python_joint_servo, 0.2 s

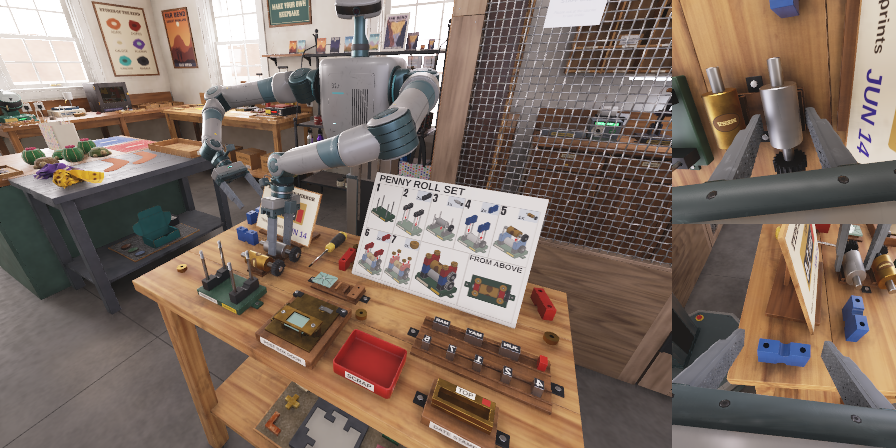R joints 57 80 -90 119 -58 39 -80, 406 -277 81, 3 75 -66, 100 -5 0, 104. L joints 82 13 -109 102 -115 73 6, 566 -13 33, 21 1 -98, -98 0 -21, 58. Torso joints 813. Base. Camera 1173 557 538, -76 -46 -46, -51 86 -1
right.servo_j([0.991, 1.397, -1.578, 2.078, -1.006, 0.677, -1.394])
right.gripper.move(0.104)
left.servo_j([1.433, 0.228, -1.898, 1.783, -2.015, 1.275, 0.111])
left.gripper.move(0.058)
torso.move(0.813)
base.move(0.000, 0.000, 0.000)

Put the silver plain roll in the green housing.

left.servo_j([1.433, 0.230, -1.898, 1.786, -2.016, 1.275, 0.113])
left.gripper.move(0.006)
